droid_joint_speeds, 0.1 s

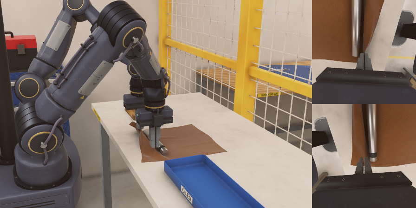R joints -4 37 23 107 -41 54 -35, 420 -77 45, 1 0 -100, 100 -2 1, 3. L joints -15 34 5 108 -29 49 -50, 423 97 46, 0 0 -100, -100 1 0, 2. Torso joints 521. Base. Camera 49 -1123 531, 32 90 -30, 94 -34 0

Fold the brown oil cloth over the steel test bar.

[0.01, 0.00, 0.00, -0.03, 0.01, 0.02, -0.03, 1.00, 0.01, -0.01, 0.00, -0.03, 0.01, 0.02, -0.02, 1.00, 0.001, 0.000, 0.000, 0.00]
